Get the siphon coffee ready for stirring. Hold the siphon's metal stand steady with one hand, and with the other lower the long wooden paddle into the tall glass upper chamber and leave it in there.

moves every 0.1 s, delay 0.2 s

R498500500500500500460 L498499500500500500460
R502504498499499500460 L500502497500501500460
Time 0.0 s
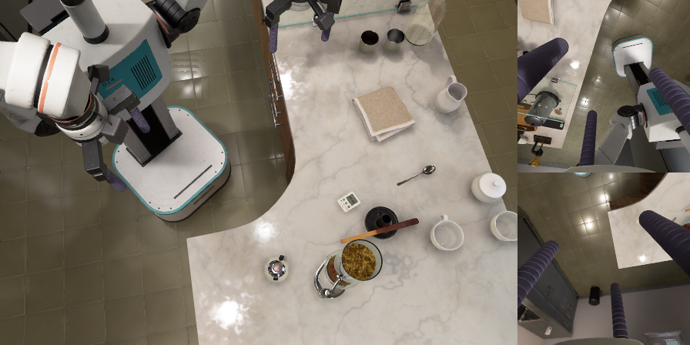C571 R436669318500600500572500570116e360656356 L518685395500600500428500430116e487668475

R509510494498497500460 L503507492500502499460
R518518488496493500500 L508515485500506499460
R525526483494488500461 L512522478499510498465
R528530482493485501500 L514525475499512498500
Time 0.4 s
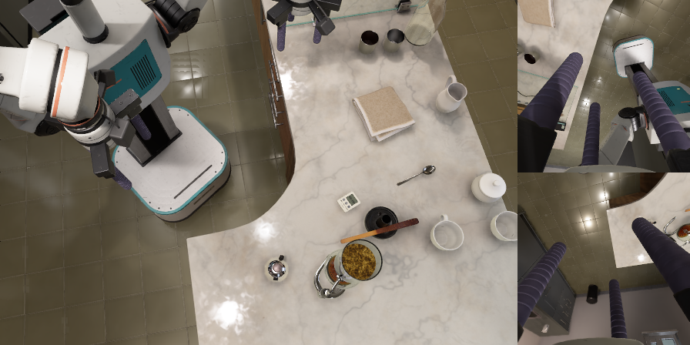C571 R439672316500600498569502572083e361656354 L520687392501600500427500432076e489669474

R526528483491484501500 L514526474499514497500
R523525485491484500500 L512525476499515497500
R521524487491484499500 L510523478499515497500
R520524487491484500500 L510521478498515497500
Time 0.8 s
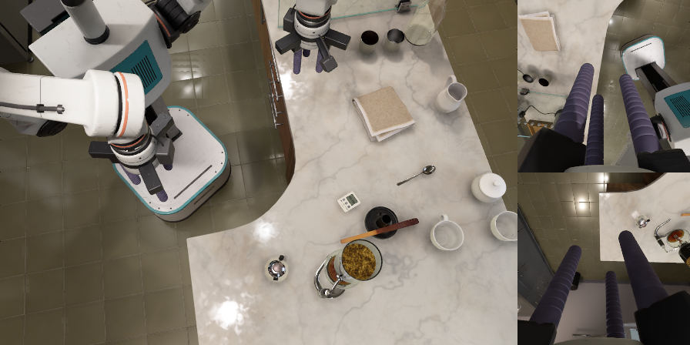C571 R452685308500599486551512585058e365659347 L527699381504600499415503448041e496675468

R519523486491484500500 L511521478498515497500
R520522486491484500500 L511522480499515497500
R519521487491484500500 L510521480499515496500
R518521488491484500500 L510520481498515496500
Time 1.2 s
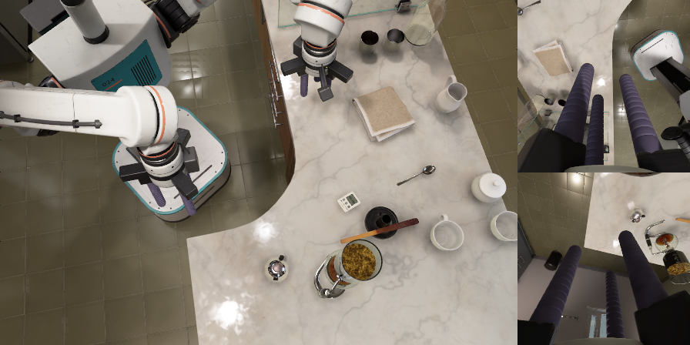C571 R461696302504596473528524593058e366662342 L532709371507600496405506469041e502680463

R518520488491484500500 L509519482498515497500
R518520489491484501500 L508519482499515497500
R517521489491483501500 L509519482499516497500
R517521489492483500500 L509519482499516497500
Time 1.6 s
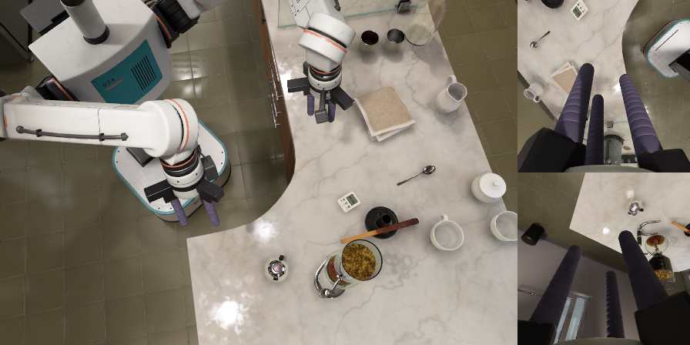C571 R471706297511592462505537593058e367664337 L537719363511599492401510492041e506685459

R517520489492484500500 L509519482499515497500
R517519489491484500500 L508519482499515497500
R517519490491484500500 L508518483498515497500
R517520490492484500500 L508518483498515497500
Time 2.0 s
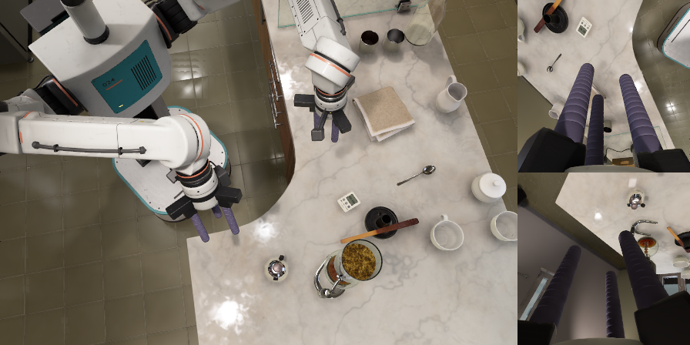C571 R479716292520587455481549585058e368668332 L542728354513599489402514516041e510689454

R517520490491484500500 L508519483499515497500
R517520490491484500500e505509489 L508520483499515497500
R517520490491484500500 L508519483498515496500
R517521491491484501500 L509519483498515496500
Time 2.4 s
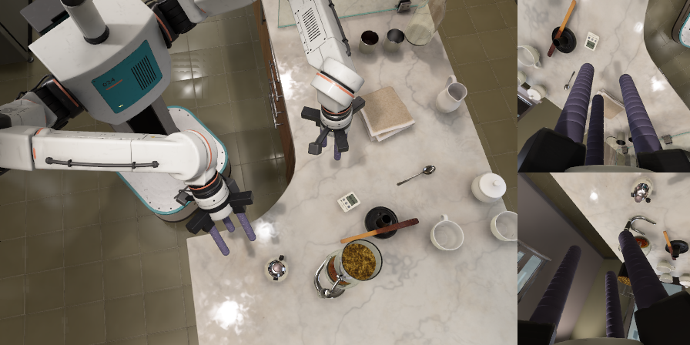C571 R488725287532580450461559570058e368671326 L547737346513598484410519539041e512694450

R517521491492484501500 L509520483499515497500
R518521491492484500500 L508521483499515497500
R518521491491484500500 L508521482499515497500
R518522491491484500500 L508521482499515497500
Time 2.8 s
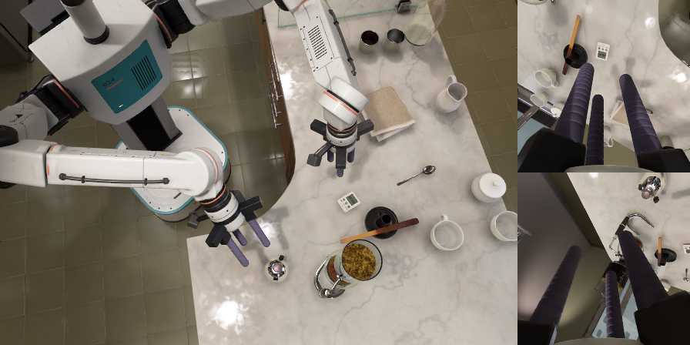C571 R496735283543574449445567550058e370676321 L551746338514597480422523558041e515699446

R518523491491484500500 L508522482498515497500
R519524491491484500500 L509524481498515497500
R520524491492483500500 L509525481499515497500
R521526490492484500500 L509526480499515497500
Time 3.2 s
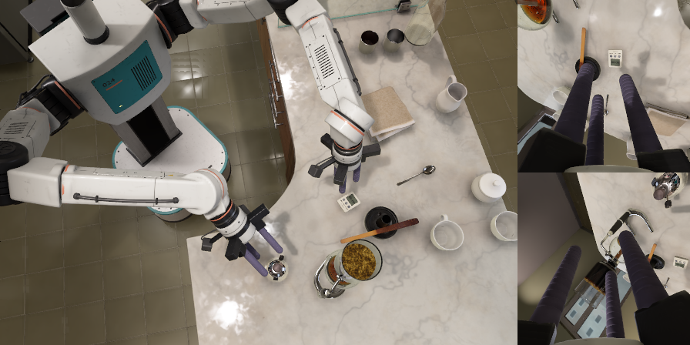C571 R505745278555568452435571526058e372682315 L556757330513596475439527574041e517706440

R521528489491484500500 L509528479498515497500
R522529489491484501500 L510531479498515497500
R524531488491484501500 L511533478499514497500
R526534488492485500500e523532490 L509533479499511497500
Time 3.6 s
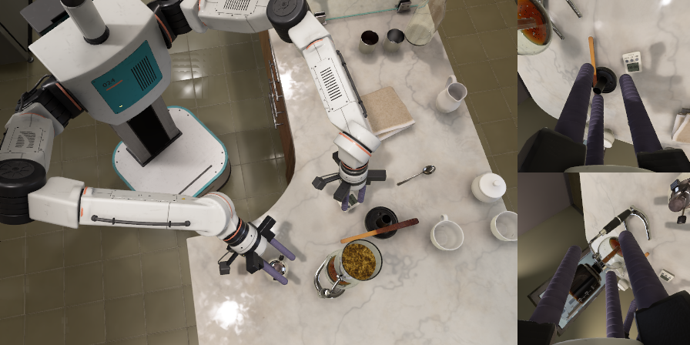C571 R515758274566563458431572499058e377692309 L560770321510595471459530586041e518714432

R526536487494488499500e526534492 L507531482499508498500
R524532489496492499500 L506527486499504498500
R519526491498496500500 L504522489499501499500
R514519494 L501517493
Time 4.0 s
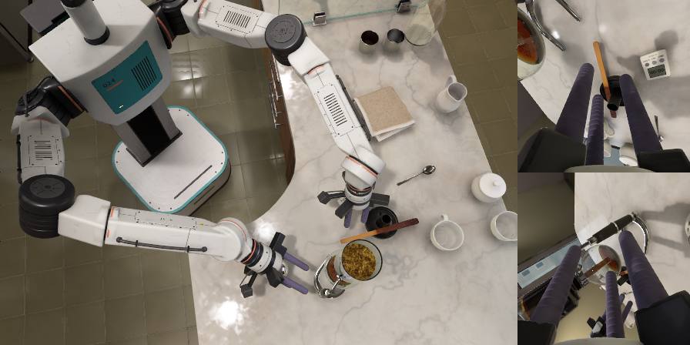C571 R528774268573559466432570477058e386704305 L565784312508595469474532591041e516724421

R510513496 L500512496
R506507499 L499506499
R501502500 L499501501
hold
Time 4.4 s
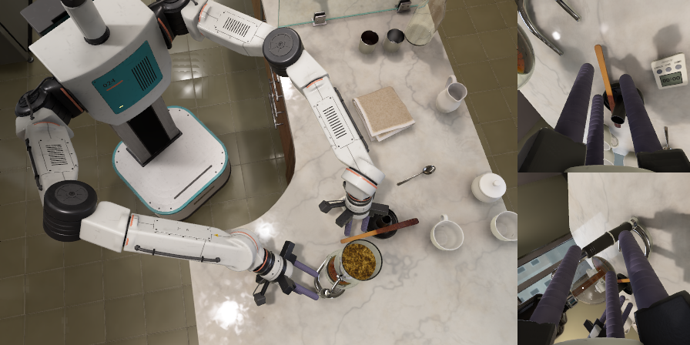C571 R534783265574559467433570475058e394714304 L566792308508595469475532591041e514730416

hold
hold
hold
R498499501
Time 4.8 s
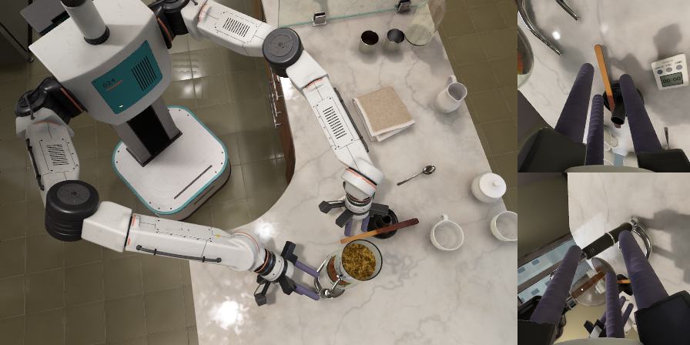C571 R534783265574559467433570475058e395714304 L566792308509595469475533591041e514730416

R497498502 L497498502
hold
hold
L499499502
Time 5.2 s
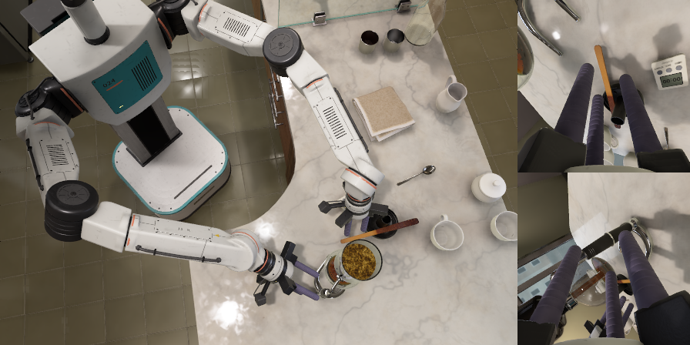C571 R534783265574559467433570475058e394714304 L566792308509595469475532591041e514730416

hold
R499501501 L499500501
R503504499 L499505500
R508509497 L499511498
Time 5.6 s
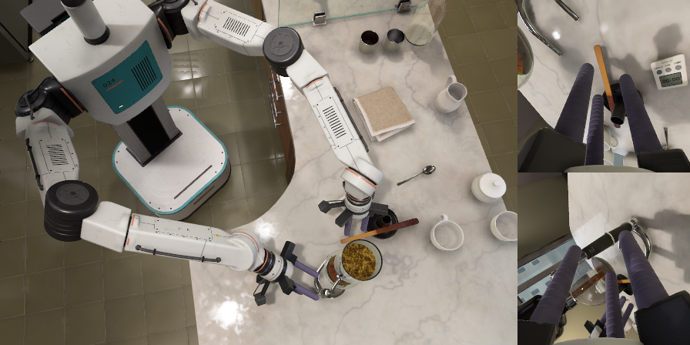C571 R534783265574559467433570475058e394714304 L566792308509595469475533591041e514730416

R514515495 L500517496
R517519493 L501521494
R517518493 L500522494
R515516493499500499500 L500518495
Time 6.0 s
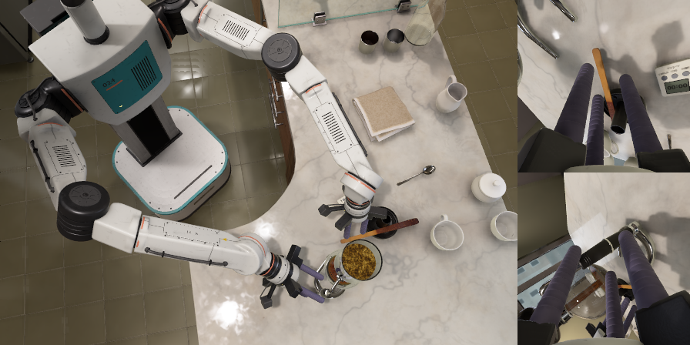C571 R539788263574559467433570475058e399719305 L567798307508595469475532591041e514733414

R512512495 L499514496
R509509496 L499511498
R507506498 L498509499
R504504499 L499505500
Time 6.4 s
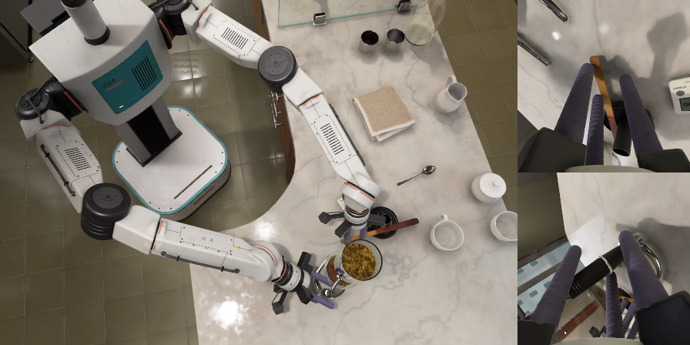C571 R546795260574559467433570475058e406730308 L568807304508595469475532591041e511739409

R501501501 L498502501
R499499501
hold
hold
